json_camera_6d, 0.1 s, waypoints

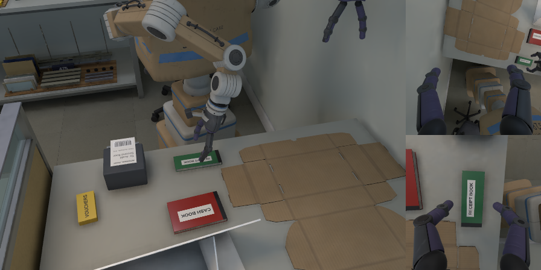R -12 37 1098, -32 74 59, -20 -66 73, 78, tips 0 -48 146, 0 47 147. L 414 -289 1021, -2 91 41, -89 18 -43, 126, tips 0 75 146, 0 -74 147. Base. Camera 832, -2 -74 -67
{"right": {"position": [-0.012, 0.037, 1.098], "rotation": [-0.926, -0.116, -0.359, -0.199, -0.658, 0.726], "gripper": 0.078, "thumb": [0.000, -0.048, 0.146], "index": [0.000, 0.047, 0.147]}, "left": {"position": [0.414, -0.289, 1.021], "rotation": [0.465, 0.374, -0.803, -0.885, 0.177, -0.430], "gripper": 0.126, "thumb": [0.000, 0.075, 0.146], "index": [0.000, -0.074, 0.147]}, "base": [0.000, 0.000, 0.000]}

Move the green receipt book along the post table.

{"right": {"position": [-0.016, 0.063, 1.120], "rotation": [-0.931, -0.116, -0.345, -0.187, -0.659, 0.728], "gripper": 0.078, "thumb": [0.000, -0.048, 0.146], "index": [0.000, 0.047, 0.146]}, "left": {"position": [0.414, -0.289, 1.021], "rotation": [0.464, 0.369, -0.805, -0.885, 0.175, -0.430], "gripper": 0.126, "thumb": [0.000, 0.075, 0.146], "index": [0.000, -0.074, 0.147]}, "base": [0.000, 0.000, 0.000]}
